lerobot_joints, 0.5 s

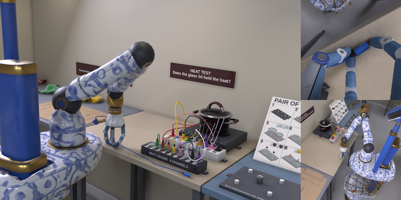R joints 71 54 74 145 -79 53 45, 324 -35 17, -1 -1 -100, 94 33 -1, 26, tips 0 -9 147, 40 23 146, -7 4 147. Torso joints 561. Base. Camera -832 -868 590, 85 48 -24, 50 -87 4
{"j1.pos": 71.3, "j2.pos": 54.1, "j3.pos": 73.5, "j4.pos": 144.9, "j5.pos": -78.7, "j6.pos": 53.0, "j7.pos": 44.8, "grip.pos": 19, "thumb_x.pos": 0.0, "thumb_y.pos": -8.5, "thumb_z.pos": 147.0, "index_x.pos": 40.1, "index_y.pos": 23.3, "index_z.pos": 146.5, "middle_x.pos": -7.4, "middle_y.pos": 4.3, "middle_z.pos": 146.8, "t1.pos": 561.3, "forward.pos": 0.0, "left.pos": 0.0, "turn_left.pos": 0.0}

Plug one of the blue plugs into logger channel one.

{"j1.pos": 103.0, "j2.pos": 81.1, "j3.pos": 76.7, "j4.pos": 137.7, "j5.pos": -59.6, "j6.pos": 51.3, "j7.pos": -1.1, "grip.pos": 18, "thumb_x.pos": 0.0, "thumb_y.pos": -8.1, "thumb_z.pos": 146.8, "index_x.pos": 40.0, "index_y.pos": 22.7, "index_z.pos": 146.5, "middle_x.pos": -6.5, "middle_y.pos": 3.6, "middle_z.pos": 146.9, "t1.pos": 561.2, "forward.pos": 0.0, "left.pos": -0.2, "turn_left.pos": 0.0}
